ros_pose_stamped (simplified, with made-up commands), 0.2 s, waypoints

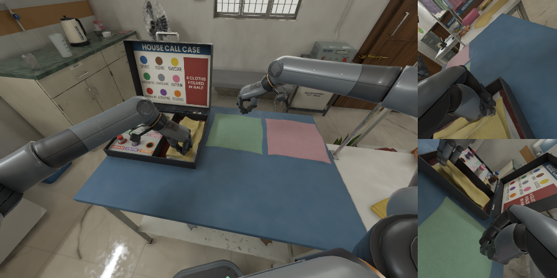R 634 -277 132, 16 -6 -99, 48 88 3, 0, tips 17 41 123, 24 52 124, 6 50 124, -13 41 61. L 527 5 56, 2 -8 -100, 27 96 -7, 0, tips 16 -40 125, 24 -50 125, 6 -50 125, -13 -42 57. Base. Head -11 46. Camera 129 -16 519, 68 -14 -72, -20 -98 0
right_pose: {position: {x: 0.6336, y: -0.2767, z: 0.1316}, orientation: {x: 0.249, y: 0.965, z: -0.008, w: 0.085}}
right_gripper: {position: 0.0000}
right_thumb: {thumb_x: 0.0165, thumb_y: 0.0411, thumb_z: 0.1227}
right_index: {index_x: 0.0239, index_y: 0.0523, index_z: 0.1245}
right_middle: {middle_x: 0.0056, middle_y: 0.0500, middle_z: 0.1243}
right_ring: {ring_x: -0.0133, ring_y: 0.0410, ring_z: 0.0607}
left_pose: {position: {x: 0.5269, y: 0.0050, z: 0.0556}, orientation: {x: 0.138, y: 0.990, z: -0.038, w: 0.016}}
left_gripper: {position: 0.0000}
left_thumb: {thumb_x: 0.0162, thumb_y: -0.0401, thumb_z: 0.1247}
left_index: {index_x: 0.0237, index_y: -0.0499, index_z: 0.1248}
left_middle: {middle_x: 0.0056, middle_y: -0.0498, middle_z: 0.1251}
left_ring: {ring_x: -0.0135, ring_y: -0.0422, ring_z: 0.0567}
base: {forward: 0.0000, left: 0.0000, turn_left: 0.000}
head: {pan: -0.200, tilt: 0.799}

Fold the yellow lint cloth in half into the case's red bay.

right_pose: {position: {x: 0.6335, y: -0.2767, z: 0.1316}, orientation: {x: 0.249, y: 0.965, z: -0.008, w: 0.085}}
right_thumb: {thumb_x: 0.0175, thumb_y: 0.0443, thumb_z: 0.1220}
right_index: {index_x: 0.0238, index_y: 0.0499, index_z: 0.1239}
right_middle: {middle_x: 0.0056, middle_y: 0.0502, middle_z: 0.1239}
right_ring: {ring_x: -0.0136, ring_y: 0.0410, ring_z: 0.0608}
left_pose: {position: {x: 0.5278, y: 0.0038, z: 0.0654}, orientation: {x: 0.138, y: 0.990, z: -0.038, w: 0.016}}
left_thumb: {thumb_x: 0.0196, thumb_y: -0.0643, thumb_z: 0.1151}
left_index: {index_x: 0.0228, index_y: -0.0383, index_z: 0.1202}
left_middle: {middle_x: 0.0056, middle_y: -0.0391, middle_z: 0.1191}
left_ring: {ring_x: -0.0133, ring_y: -0.0416, ring_z: 0.0570}
